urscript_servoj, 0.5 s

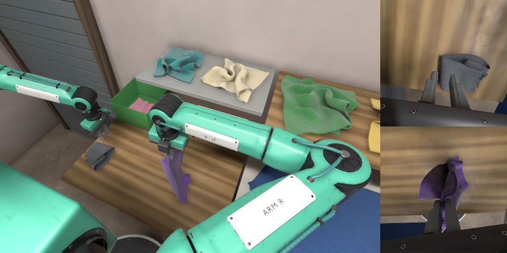R joints 92 40 -94 127 -90 83 -98, 433 -107 233, 0 7 -100, 9 -99 -6, 7. L joints 93 54 -115 121 80 -69 -22, 473 248 115, 0 -1 -100, -100 0 0, 20. Torso joints 690. Base. Camera 119 -328 808, 60 27 -75, 41 -91 -1
servoj([1.6104, 0.6902, -1.6366, 2.2131, -1.5713, 1.4544, -1.7099]) # right
rq_move(238) # right
servoj([1.6247, 0.9451, -2.0014, 2.1048, 1.3921, -1.2129, -0.3865]) # left
rq_move(208) # left
set_torso([0.690])
set_base([0.000, 0.000, 0.0000])

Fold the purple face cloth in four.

servoj([1.6201, 0.6895, -1.6401, 2.2138, -1.5627, 1.4547, -1.7088]) # right
servoj([1.6272, 0.9460, -2.0002, 2.1063, 1.3945, -1.2151, -0.3869]) # left
set_torso([0.689])
set_base([0.000, 0.000, -0.0003])
